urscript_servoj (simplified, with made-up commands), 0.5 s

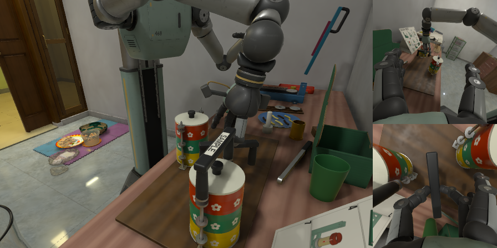R joints 102 7 -140 46 -76 42 -15, 648 -243 855, -18 -12 -98, -75 66 6, 14, tips 0 -17 144, 23 82 143, 0 15 146, -23 79 145. L joints -3 39 30 130 -70 27 166, 437 191 1062, 36 -93 -7, -89 -36 28, 126, tips 0 76 145, 23 -74 147, 0 -74 147, -23 -74 147. Torso joints 661. Camera 904 -617 1107, -67 62 -41, 69 73 -2
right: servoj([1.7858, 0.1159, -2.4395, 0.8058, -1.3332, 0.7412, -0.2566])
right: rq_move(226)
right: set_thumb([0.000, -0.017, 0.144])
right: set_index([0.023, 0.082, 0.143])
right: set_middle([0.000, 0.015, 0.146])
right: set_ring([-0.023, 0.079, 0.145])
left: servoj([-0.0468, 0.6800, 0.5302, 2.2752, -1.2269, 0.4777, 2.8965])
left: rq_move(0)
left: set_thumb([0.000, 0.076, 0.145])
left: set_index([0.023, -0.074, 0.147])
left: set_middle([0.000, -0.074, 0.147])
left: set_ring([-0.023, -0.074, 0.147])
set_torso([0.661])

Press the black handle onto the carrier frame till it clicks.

right: servoj([2.0090, 0.2265, -2.3778, 1.2006, -1.3109, 0.6306, -0.4243])
right: rq_move(255)
right: set_thumb([0.000, 0.007, 0.132])
right: set_index([0.023, 0.078, 0.145])
right: set_middle([0.000, -0.022, 0.124])
right: set_ring([-0.023, 0.078, 0.145])
left: servoj([-0.0440, 0.6814, 0.5304, 2.2764, -1.2268, 0.4771, 2.9014])
set_torso([0.660])
